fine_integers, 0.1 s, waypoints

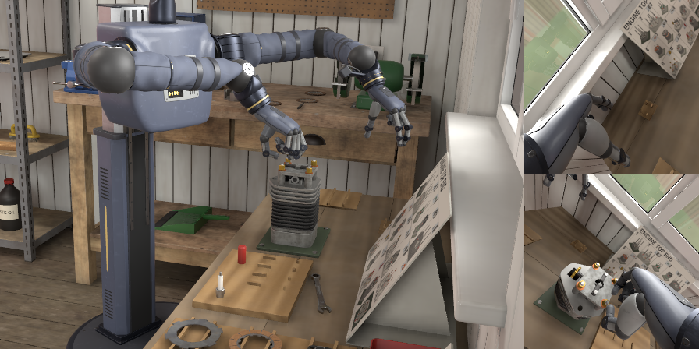R 494 -25 197, 1 0 -100, 86 50 0, 10, tips 17 29 106, 18 64 108, 7 44 74, -10 40 66, -21 39 59. L 555 331 208, -1 0 -100, -100 4 1, 94, tips 15 8 124, 24 -101 125, 6 -101 125, -10 -41 66, -21 -39 60. Base. Camera 1395 -1182 608, -61 74 -29, 76 65 4
49376,-2530,19669,15656,27183,31,980,1702,2924,10628,1763,6441,10814,654,4368,7423,-970,4035,6620,-2116,3866,5920,55458,33121,20781,21712,-22600,-37,9387,1517,757,12439,2416,-10111,12525,640,-10148,12532,-1020,-4065,6636,-2127,-3943,5963,0,0,0

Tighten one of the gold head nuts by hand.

49328,-2559,19562,15599,27248,21,1005,1612,2902,10610,1761,6419,10812,652,4375,7441,-985,4126,6471,-2089,3868,5920,55415,33145,20732,21871,-22480,-40,9330,1529,713,12440,2408,-10081,12525,640,-10078,12530,-1023,-4063,6640,-2081,-3908,5927,3,0,2
